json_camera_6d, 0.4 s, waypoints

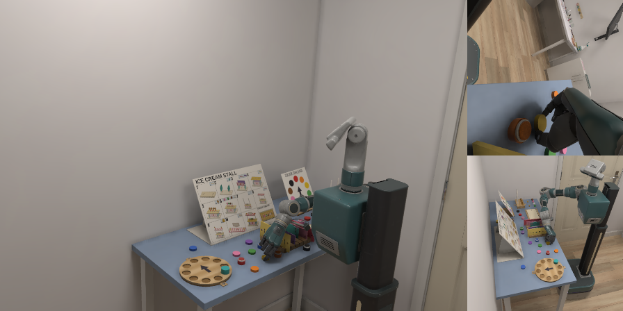R 136 417 1783, -45 83 33, -23 25 -94, 17, tips 14 24 125, 15 68 126, 6 43 74, -10 40 65, -21 39 59. Base. Camera 910, 4 -96 -28
{"arm": {"position": [0.136, 0.417, 1.783], "rotation": [0.861, 0.503, -0.073, -0.228, 0.253, -0.940], "gripper": 0.017, "thumb": [0.014, 0.024, 0.125], "index": [0.015, 0.068, 0.126], "middle": [0.006, 0.043, 0.074], "ring": [-0.010, 0.040, 0.065], "little": [-0.021, 0.039, 0.059]}, "base": [0.000, 0.000, 0.000]}

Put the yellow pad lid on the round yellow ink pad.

{"arm": {"position": [0.140, 0.388, 1.767], "rotation": [0.848, 0.514, -0.129, -0.291, 0.249, -0.924], "gripper": 0.001, "thumb": [0.016, 0.035, 0.122], "index": [0.017, 0.057, 0.123], "middle": [0.006, 0.043, 0.068], "ring": [-0.010, 0.040, 0.061], "little": [-0.020, 0.040, 0.056]}, "base": [0.000, 0.000, 0.000]}
